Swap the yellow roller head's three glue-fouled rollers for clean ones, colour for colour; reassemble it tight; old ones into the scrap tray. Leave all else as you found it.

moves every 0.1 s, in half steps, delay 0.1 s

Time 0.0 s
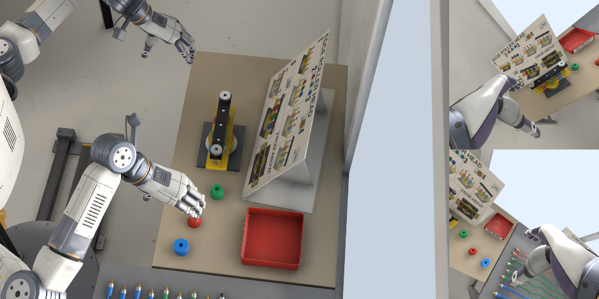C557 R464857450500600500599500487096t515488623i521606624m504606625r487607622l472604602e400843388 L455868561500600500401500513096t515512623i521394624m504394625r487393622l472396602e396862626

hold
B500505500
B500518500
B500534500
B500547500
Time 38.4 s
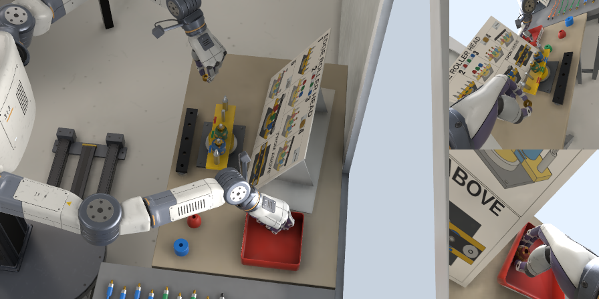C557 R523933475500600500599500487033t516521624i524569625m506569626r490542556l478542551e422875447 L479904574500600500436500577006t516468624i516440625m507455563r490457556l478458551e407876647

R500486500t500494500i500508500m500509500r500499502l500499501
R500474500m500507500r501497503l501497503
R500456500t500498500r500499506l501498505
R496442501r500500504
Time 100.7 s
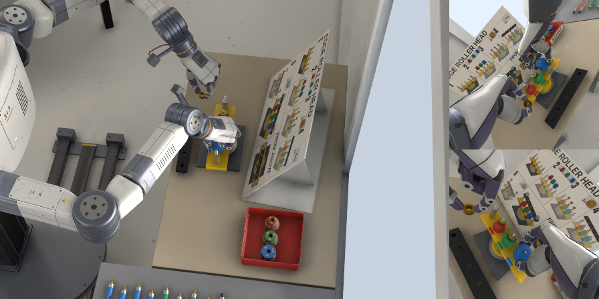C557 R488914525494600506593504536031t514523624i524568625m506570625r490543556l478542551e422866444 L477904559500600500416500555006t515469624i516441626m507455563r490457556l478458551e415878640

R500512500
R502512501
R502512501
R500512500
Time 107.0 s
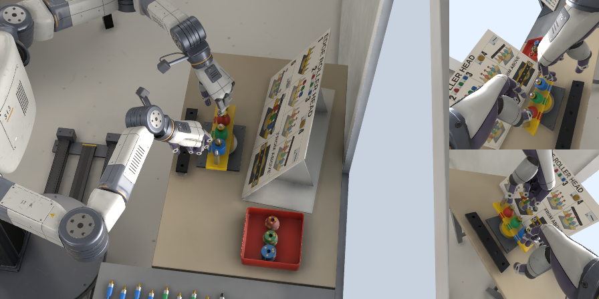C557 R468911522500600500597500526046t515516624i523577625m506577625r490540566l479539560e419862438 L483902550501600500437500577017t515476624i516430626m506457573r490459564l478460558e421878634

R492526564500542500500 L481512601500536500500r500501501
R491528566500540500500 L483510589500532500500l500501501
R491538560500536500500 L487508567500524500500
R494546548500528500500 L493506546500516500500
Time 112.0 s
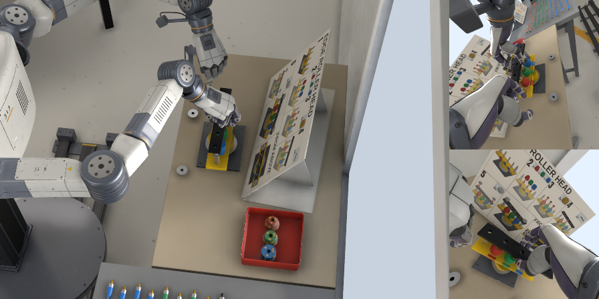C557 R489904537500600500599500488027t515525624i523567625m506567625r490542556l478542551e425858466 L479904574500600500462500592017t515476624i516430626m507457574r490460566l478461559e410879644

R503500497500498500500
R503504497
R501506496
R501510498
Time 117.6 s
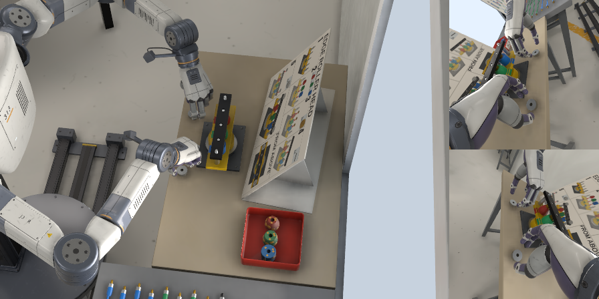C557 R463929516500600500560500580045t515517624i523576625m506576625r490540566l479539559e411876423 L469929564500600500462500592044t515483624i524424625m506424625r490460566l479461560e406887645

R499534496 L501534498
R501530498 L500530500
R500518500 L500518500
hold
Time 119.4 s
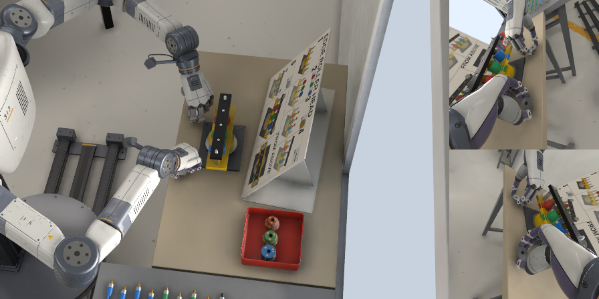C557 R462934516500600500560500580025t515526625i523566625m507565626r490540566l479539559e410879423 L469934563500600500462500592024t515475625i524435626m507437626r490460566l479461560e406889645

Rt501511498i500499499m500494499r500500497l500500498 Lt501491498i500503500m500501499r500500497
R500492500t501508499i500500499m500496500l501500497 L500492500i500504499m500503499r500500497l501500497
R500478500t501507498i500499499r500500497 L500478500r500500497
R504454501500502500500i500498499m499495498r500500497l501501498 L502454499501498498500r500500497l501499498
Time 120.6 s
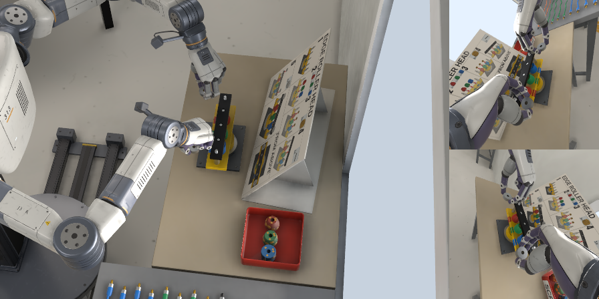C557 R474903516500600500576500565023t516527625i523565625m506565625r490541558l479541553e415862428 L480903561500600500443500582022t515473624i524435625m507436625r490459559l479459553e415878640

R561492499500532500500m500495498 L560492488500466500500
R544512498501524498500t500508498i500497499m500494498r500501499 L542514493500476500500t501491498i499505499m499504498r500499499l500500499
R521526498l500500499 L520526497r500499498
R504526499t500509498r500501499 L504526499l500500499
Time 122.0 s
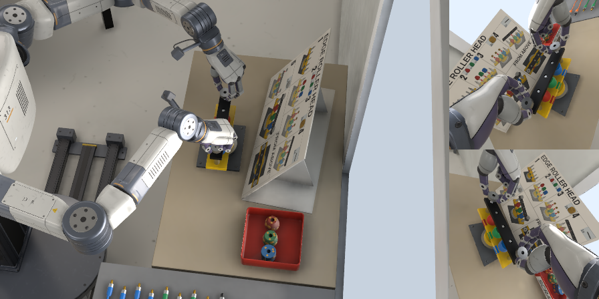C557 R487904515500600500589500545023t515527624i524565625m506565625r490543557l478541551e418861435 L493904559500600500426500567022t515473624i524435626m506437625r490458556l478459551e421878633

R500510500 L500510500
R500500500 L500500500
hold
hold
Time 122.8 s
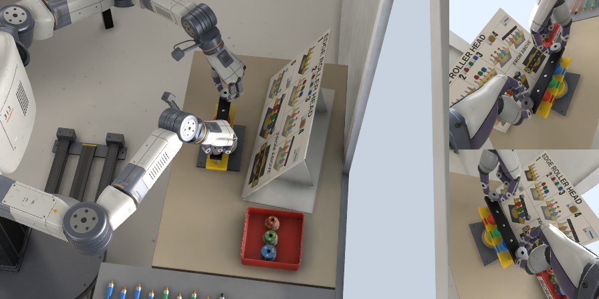C557 R487905515500600500589500545023t516527625i524565625m506565625r490543557l478541551e418862435 L493904559500600500426500567022t514473624i524435626m506437625r490458556l478459551e421878633

hold
L500502500
L500506500
L500508500
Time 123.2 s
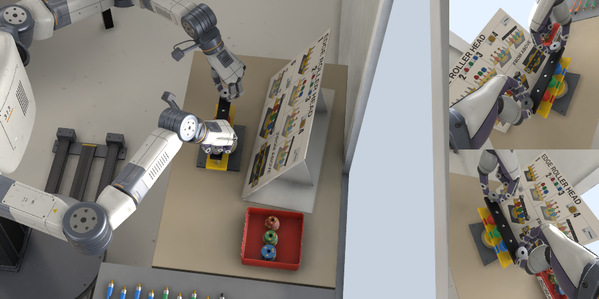C557 R487905515500600500589500545023t516527625i524565625m506565625r490543557l478541551e418862435 L493905559500600500426500567022t514473624i524435626m506437625r490458556l478459551e421879633

R500500500 L500500500
hold
hold
hold
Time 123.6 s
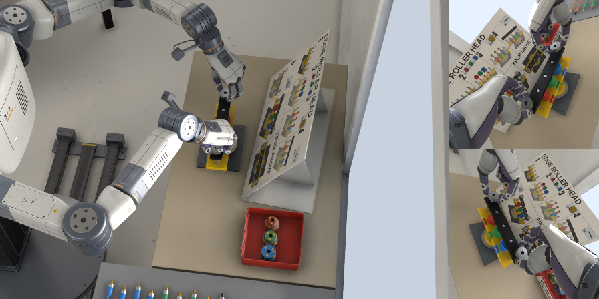C557 R487905515500600500589500545023t516527625i524565625m506565625r490543557l478541551e418862435 L493905559500600500426500567022t514473624i524435626m506437625r490458556l478459551e421879633

Lt503491498i499506498r499499499
Rt499509498r500500499
hold
hold
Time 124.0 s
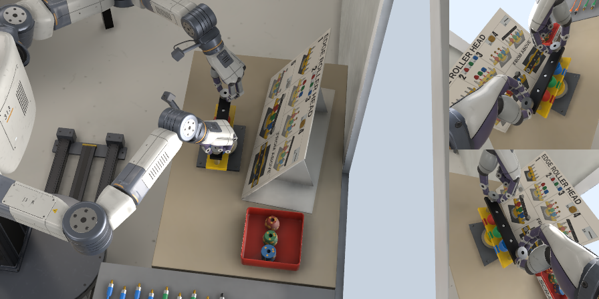C557 R487905515500600500589500545023t515527625i524565625m506565625r490543556l478541551e418862435 L493905559500600500426500567022t515473624i524435625m506437625r489457556l478459551e421879633

R500502500
R500504500
R500506500
R500504500
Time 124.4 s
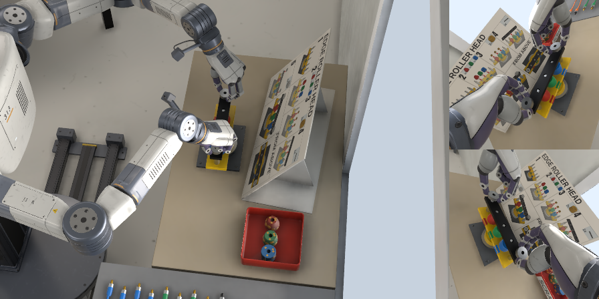C557 R487905515500600500589500545023t515527625i524565625m506565625r490543556l478541551e418862435 L493904559500600500426500567022t516473624i524435625m506437625r489457556l478459551e421879633

hold
R500502500
hold
hold
L500494500t500491498m500502500
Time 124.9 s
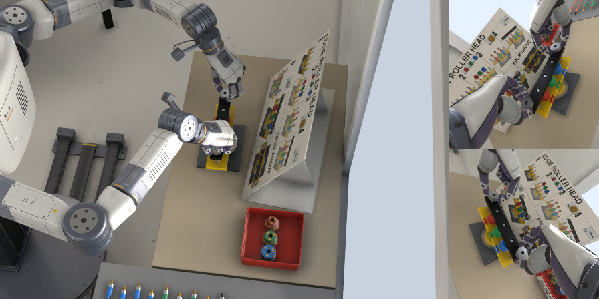C557 R487905515500600500589500545023t515527625i524565625m506565625r490543556l478541551e418862435 L493905559500600500426500567022t516473624i524435625m506437625r489457556l478459551e421879633

L500488500
hold
hold
hold
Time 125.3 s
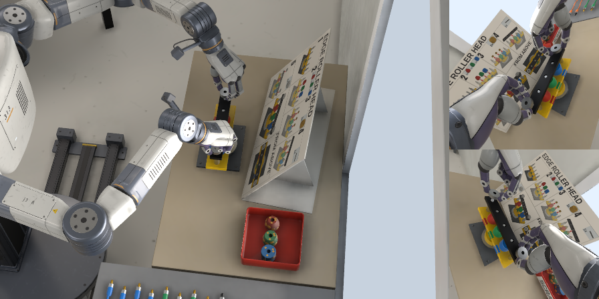C557 R487905515500600500589500545023t515527625i524565625m506565625r490543556l478541551e418862435 L492903559500600500426500567022t515473624i524435625m506437626r489457556l478459551e421878633

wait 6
L501504498
L501508498
L500512500
L500512500
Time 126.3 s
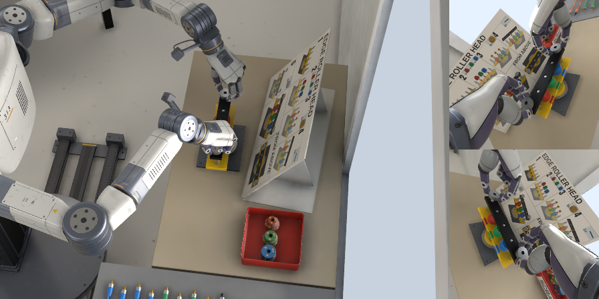C557 R487905515500600500589500545023t515527625i524565625m506565625r490543556l478541551e418862435 L492904559500600500426500567022t515473624i524435625m506437626r489457556l478459551e421879633

L500508500
L500504500
hold
hold
R500504500t500504499i500499500m500497499 L500502500t501496499i499503499m500501499
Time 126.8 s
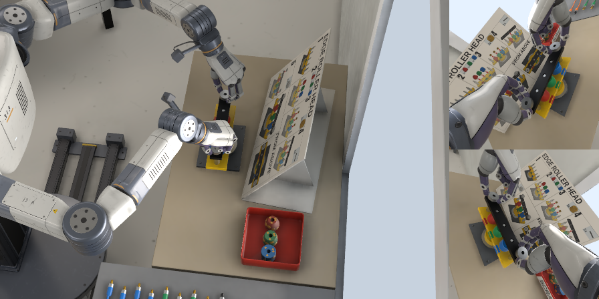C557 R487905515500600500589500545023t515527625i524565625m506565625r490543556l478541551e418862435 L492905559500600500426500567022t515473624i524435625m506437626r489457556l478459551e421879633

Rt500501500i500500501m500499500 L500504500t500501500i500501500m500501500
R500506500t500498500i500502500m500502500 Lt500502500i500498500m500498500
Rt500496500i500504500m500504500 L500506500t500504500i500496500m500496500
R500506500t500490500i500511500m500511500r500499502l500500501 Lt500510500i500489500m500487500r500501502l500500501
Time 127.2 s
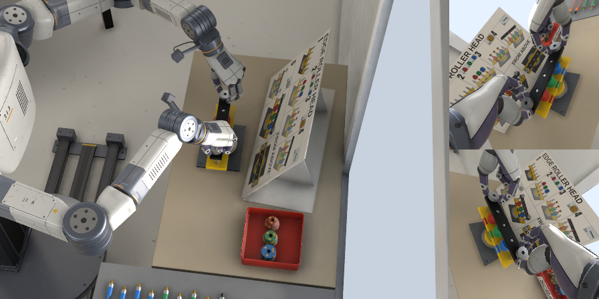C557 R486906515500600500589500545027t515525625i524567625m506567625r490543556l478541551e418862435 L492906559500600500426500567026t514475624i524433626m506435625r489457556l478459551e421879633

R502502501i500509500m500510500r500497503l500499504 L502502499t500508500m500487500r501503503l500500503
R513500506t500495500r500498506l500499503 L512500489m500492500r500501505l501501503
R525498515i500502500m500502500r500499504l501498505 L522500481t501501500r500501503l501502505
R521500523l501500503 L529500487r500500502l501501503
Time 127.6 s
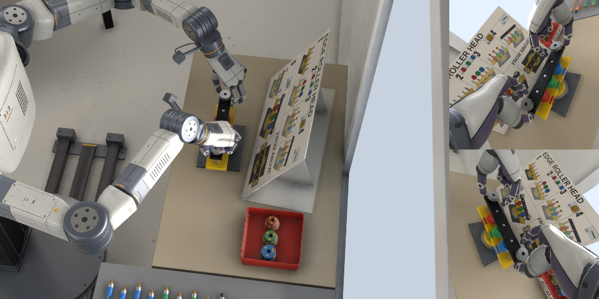C557 R489906517500600500589500545045t515517625i524576625m506577625r490540561l478540555e419863437 L494906557500600500426500567046t514484624i524423626m506423626r490459560l478460555e422880631

R509500526r500500502l500500503 L529500502r500499504l500500503
R509500526t501505499r500500502l500500502 L529500502t499494500r500499504l500500502
R519502522t500507499r500500502 L529500494t499491500r500500502
R528502512t499508499r500500502 L526500483t499490499r500501501
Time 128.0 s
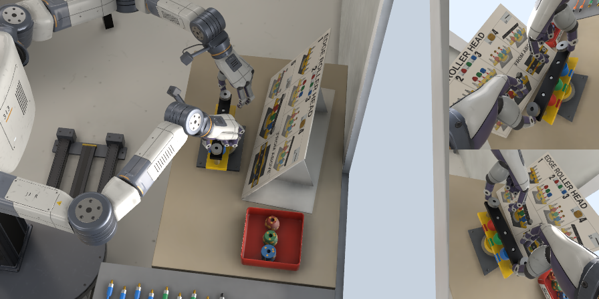C557 R491906522499600500589500546050t517511625i524576625m506577626r490540564l478540558e421862443 L499906558500600500425500567051t514489625i524423626m506423626r490458564l478460558e425879628

R530500503t498510499r500500502l501500501 L518500474t501489499r500501501l501500501
R530500490t496509499r500500502 L507500469t503489499
R527500479t494507499 L495500467t505492500r500500501
R517502470t493503500 L484500470t507495500l500501501
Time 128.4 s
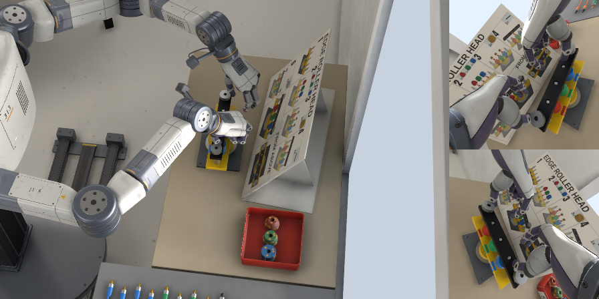C557 R495906523499600500589500545040t520522624i524576625m506577626r490540566l479539559e422862446 L502906554500600500426500567041t510479624i524423626m506423626r490459565l479460559e427879625

R506502464t492499500 L473500478t508499500
R493502467t493495501 L469502491t508504501
R483502472t494491501 L470502504t506508501
R475502485t497488501 L474502517t503510502
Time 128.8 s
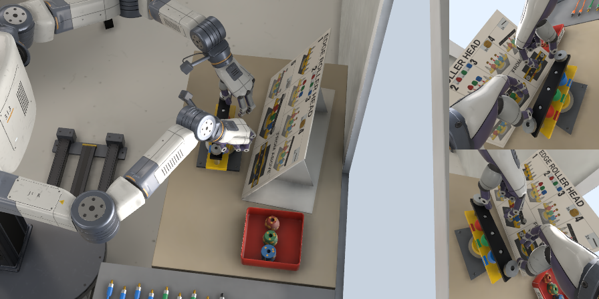C557 R496906516500600500589500545035t511526623i524576625m506577626r490540566l479539559e421863441 L497906550500600500426500567035t519473623i524423626m506423626r490459566l478461560e426880625

R471502494t500488501 L482502526t500512502
R471502506t503490501 L493502531t497513502
R477500516t505494501 L505502533t494512501
R486500525t506497501 L516502530t491509500
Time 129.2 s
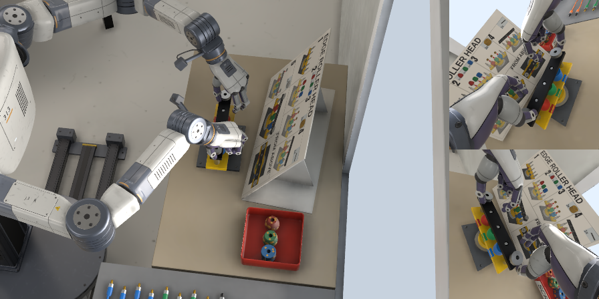C557 R491907515500600500589500545048t510514624i524576625m506577626r490540566l479539559e420863438 L495906554500600500426500567044t524482625i524423626m506423626r490459566l478461560e424880628

R496500528t505500500 L526502524t489504499
R509502528t505504500 L530502511t489498499
R519502522t503505500 L530502496t492494499
R525500514t502508500 L522500481t497494500
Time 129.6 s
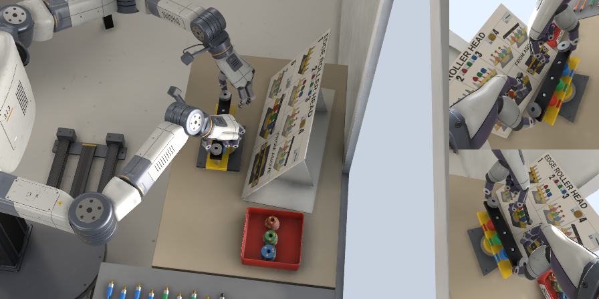C557 R491907522500600500589500546053t517509625i524576625m506577626r490540566l479539559e421862443 L500906557500600500425500567051t511489624i524423626m506423626r490459566l478461560e425880627

R528500504t500510500 L515500475t500493500e514492481
R529500492t497511499 L505500474t502494500
R526500481t495511499 L496500472t505494500
R519502470t492508499 L485500473t507495500
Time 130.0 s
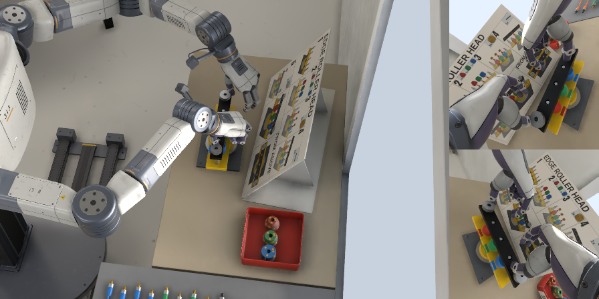C557 R496906522500600500589500545042t522520624i524576625m506577626r490540566l479539559e422862446 L502906553500600500426500567045t507483623i524423626m506423626r490459566l478461560e427879624

R508502465t491503500 L475500478t509496501
R496502463t491498500 L468502489t511500501
R484502470t492493501 L466504503t511505502
R474502482t495489501 L472504517t508510502
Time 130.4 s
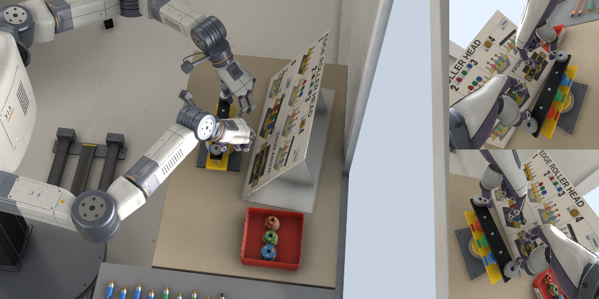C557 R496906516500600500589500545034t512528623i524576625m506577626r490540566l479539559e421863441 L497906550500600500426500567035t516473623i524423626m506423626r490459566l478461560e426879626

R471502494t498488501 L480504527t504512501
R473502507t502489501 L492504533t500513501
R477502516t504492501 L505502535t496512501
R485500525t506496501 L516502530t493509501
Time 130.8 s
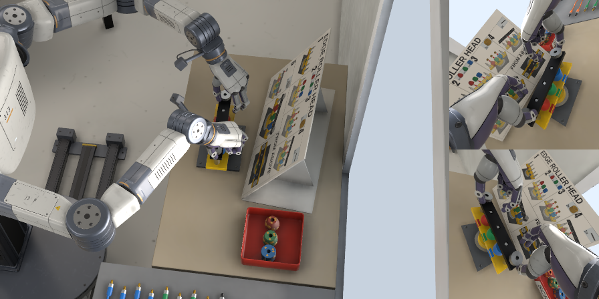C557 R491906516500600500589500545047t508514624i524576625m506577626r490540566l479539559e420863438 L495906554500600500426500567047t525485625i524423626m506423626r490459566l478461560e424880629

R494500529t507499501 L525502522t491504500
R508500529t506502500 L528502510t490499500
R518502524t505505500 L530500498t490494499
R525502515t504508500 L525500484t493491499
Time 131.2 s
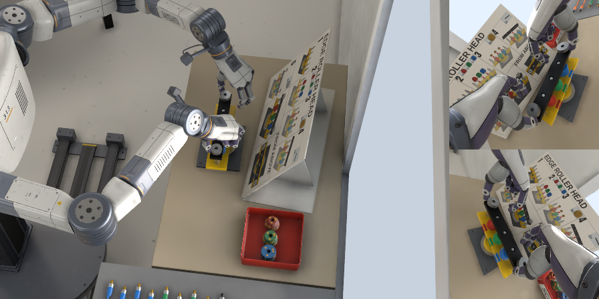C557 R490906521500600500589500546054t515508625i524576625m506577626r490540566l479539559e421862441 L499906557500600500425500567056t516494625i524423626m506423626r490459566l478461560e424880629

R530500505t502510499 L517500476t496489499
R529500492t499511499 L506500473t501490499
R526500481t496510499 L496500472t504492500
R519500470t493507499 L484500475t506493500
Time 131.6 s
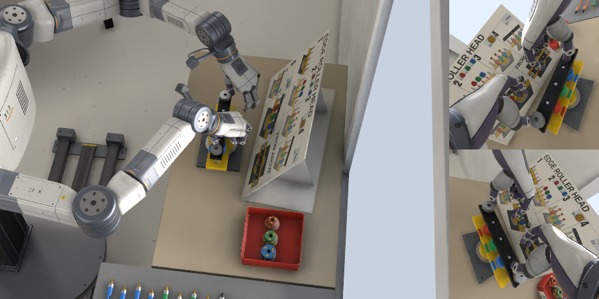C557 R495906523499600500589500545044t522517624i524576625m506577626r490540566l479539559e422862445 L502906554500600500426500567046t507484623i524423626m506423626r490459566l478461560e427879625

R511502463t492503500 L475502478t508496501
R498502464t491498500 L470502489t509500501
R484502468t491493501 L466504501t510505502
R475502480t494489501 L472504517t508509502
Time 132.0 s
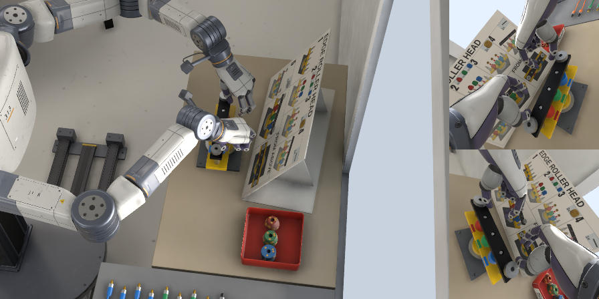C557 R497906517500600500589500545033t515529622i524576625m506577626r490540566l479539559e421862443 L498906550500600500426500567034t513472623i524423626m506423626r490459566l478461560e427880624

R471504494t497487502 L480504527t505512502
R471502508t501488502 L492502533t500513502
R477502516t503490501 L505502535t496513501
R485500525t506493501 L516502530t493510500e495492509
